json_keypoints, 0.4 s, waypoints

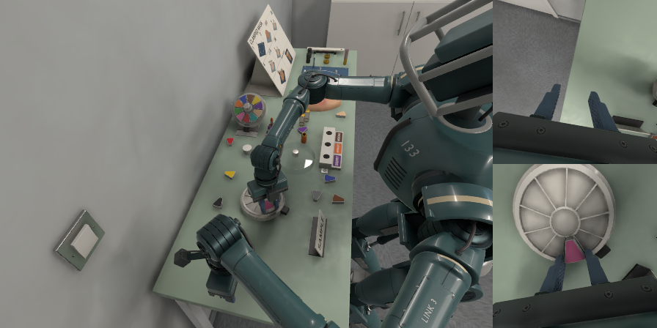R 439 68 844, -5 6 -100, -80 -61 0, 33. L 450 368 970, 0 0 -100, 0 -100 0, 47. Base. Camera 305 584 1620, 24 -64 -73, -96 -26 -9
{"right": {"points": [444.4, 60.2, 963.2, 459.8, 84.1, 843.6, 417.4, 51.7, 843.6]}, "left": {"points": [450.6, 367.9, 1090.4, 450.1, 334.6, 970.2, 450.1, 402.1, 970.5]}, "base": [0.0, 0.0, 0.000]}

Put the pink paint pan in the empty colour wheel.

{"right": {"points": [437.5, 68.9, 960.4, 456.6, 83.4, 840.4, 418.8, 54.6, 840.3]}, "left": {"points": [450.5, 368.0, 1090.3, 450.0, 334.7, 970.2, 450.0, 402.2, 970.4]}}
